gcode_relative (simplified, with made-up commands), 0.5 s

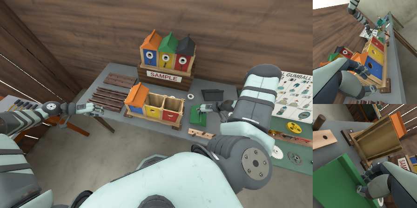R 331 -460 827, 14 -10 -99, 59 81 0, 11, tips 13 30 104, 19 55 105, 3 53 104, -8 33 51. L 496 194 962, 0 -34 -94, 2 94 -34, 23, tips 12 -22 105, 20 -57 106, 6 -58 106, -9 -34 55. Base. Camera 117 -25 1518, 50 -19 -85, -35 -94 0

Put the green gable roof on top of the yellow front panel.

T1 G91 G1 X0.0 Y0.0 Z0.0 A0.0 B0.0 C0.0 S0.0
T1 M100 (thumb) 1.6 18.7 -8.0
T1 M100 (index) -1.2 -9.8 -3.1
T1 M100 (middle) -0.2 -5.2 -1.9
T1 M100 (ring) 0.0 -0.7 -1.7
T2 G91 G1 X0.0 Y0.0 Z0.0 A0.0 B0.0 C0.0 S23.9
